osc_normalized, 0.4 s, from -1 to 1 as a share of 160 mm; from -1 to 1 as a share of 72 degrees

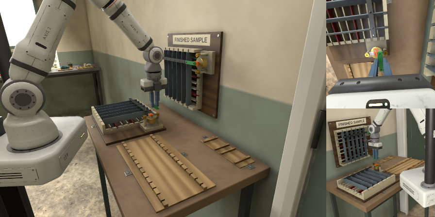R 465 257 123, -2 5 -100, 91 42 1, 13. Base. Camera 493 -622 423, 1 94 -34, 100 -2 -3

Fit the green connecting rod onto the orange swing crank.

[-0.202, 0.246, -0.054, 0.036, 0.019, 0.002, 1.00, 0.000, 0.000, 0.000]
